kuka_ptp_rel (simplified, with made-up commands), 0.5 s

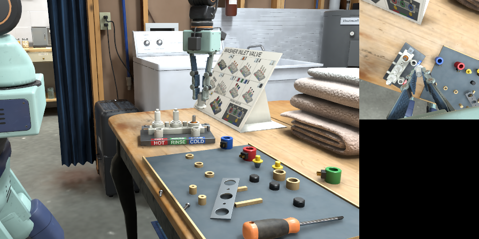R joints -7 43 25 89 -21 52 0, 531 226 920, -1 0 -100, 63 -78 -1, 18. Torso joints 375. Camera 160 -765 1112, 28 93 -25, 96 -29 0

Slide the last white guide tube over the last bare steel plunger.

PTP_REL {A1 -7.06, A2 5.90, A3 -0.78, A4 -7.06, A5 -1.22, A6 1.13, A7 5.13}
GRIP(14.5)
